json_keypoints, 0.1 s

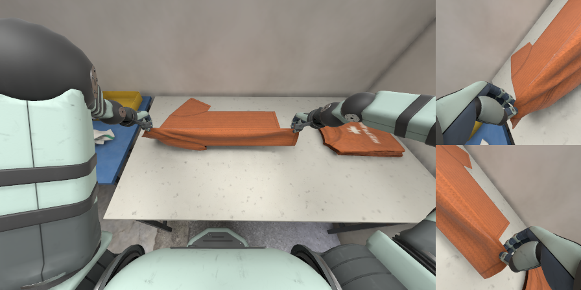R 537 -325 148, 0 0 -100, 100 -2 0, 2, tips 13 36 102, 17 51 105, 3 51 105, -10 47 102. L 543 292 151, -1 1 -100, -100 2 1, 1, tips 13 -36 103, 19 -50 106, 3 -50 106, -11 -42 102. Base. Head 0 54. Camera 128 -1 609, 59 0 -81, 0 -100 0
{"right": {"points": [537.3, -324.0, 267.9, 526.1, -324.3, 147.9, 548.0, -324.9, 147.9], "thumb": [13.4, 36.4, 102.0], "index": [16.6, 51.1, 104.7], "middle": [3.5, 50.6, 104.5], "ring": [-10.1, 47.1, 102.4]}, "left": {"points": [543.3, 290.7, 271.1, 532.5, 292.0, 151.2, 553.0, 291.7, 151.1], "thumb": [13.2, -36.5, 103.0], "index": [18.9, -49.5, 105.7], "middle": [3.3, -49.6, 105.7], "ring": [-10.8, -42.1, 102.4]}, "base": [0.0, 0.0, 0.000], "head": [-0.001, 0.942]}

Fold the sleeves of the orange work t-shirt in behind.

{"right": {"points": [527.4, -323.7, 252.8, 517.2, -324.0, 132.8, 537.2, -324.5, 132.8], "thumb": [16.3, 58.9, 89.9], "index": [16.6, 33.9, 97.5], "middle": [4.2, 43.5, 101.2], "ring": [-10.0, 46.5, 102.3]}, "left": {"points": [533.5, 290.9, 256.4, 522.7, 292.3, 136.4, 542.7, 292.0, 136.3], "thumb": [16.8, -62.2, 88.7], "index": [16.4, -29.9, 96.7], "middle": [3.9, -38.9, 100.7], "ring": [-10.8, -42.0, 102.4]}}
